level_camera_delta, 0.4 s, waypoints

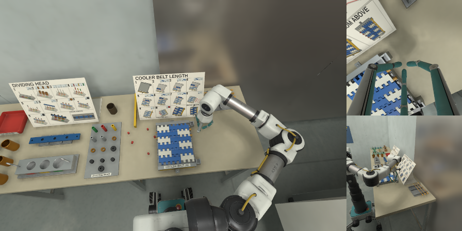R 164 934 443, -1 100 3, 53 3 -85, 16, tips 0 -15 200, 13 7 199, -12 7 199. Base. Head -6 60. Camera 994, 0 87 49, 100 0 0

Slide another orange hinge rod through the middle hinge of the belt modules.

R569494587510518502501t500500500i500500500m500500500 B500500500
